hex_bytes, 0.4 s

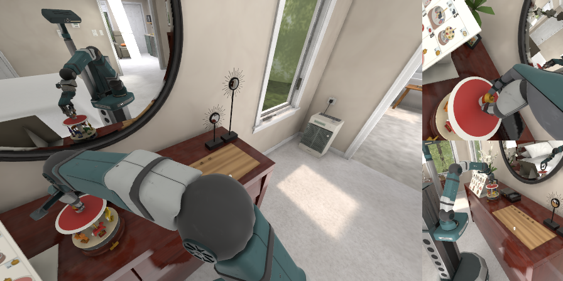R -429 463 270, 0 100 0, -92 0 39, 11, tips 14 29 125, 16 65 125, 6 45 69. Base. Camera 675, 0 60 80, 100 0 0

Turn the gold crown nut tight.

800800800800800800D307B875B81C82089481D800800800800800800
